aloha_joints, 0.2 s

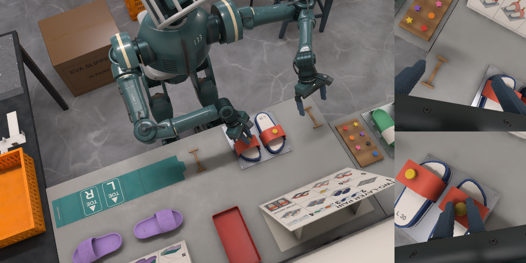R joints 75 5 -84 95 -128 72 47, 463 140 112, 40 38 -83, 69 -72 1, 20. L joints 48 85 -41 119 -112 77 49, 452 423 185, 49 14 -86, 27 -96 0, 110. Torso joints 342. Base. Camera 929 -213 1364, -42 12 -90, 36 93 -4
[0.846, 1.491, -0.720, 2.080, -1.953, 1.348, 0.857, 1.00, 1.316, 0.090, -1.468, 1.655, -2.240, 1.256, 0.817, 0.18, 0.342, 0.000, 0.000, 0.000]

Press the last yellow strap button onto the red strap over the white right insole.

[0.847, 1.491, -0.720, 2.081, -1.954, 1.348, 0.857, 1.00, 1.306, 0.082, -1.476, 1.636, -2.250, 1.243, 0.812, 0.14, 0.342, 0.000, 0.000, 0.000]
